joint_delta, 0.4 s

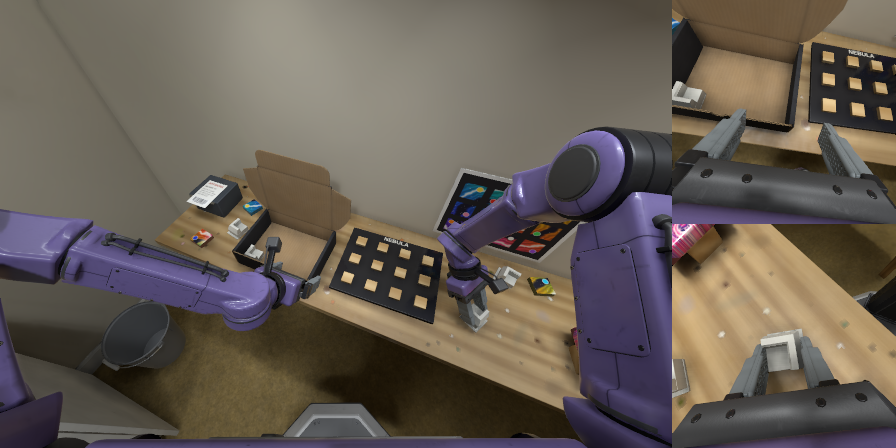R joints 121 7 0 101 129 62 150, 378 -351 33, -46 -34 -82, -59 81 0, 43. L joints 116 40 41 138 10 61 87, 439 95 116, 63 -26 -73, -38 -92 0, 94. Torso joints 769. Base. Head 0 50. Camera 128 0 680, 64 0 -77, 0 -100 0

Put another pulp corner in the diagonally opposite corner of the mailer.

R580502497541495547467497 L500499501499501499500500 B500500500
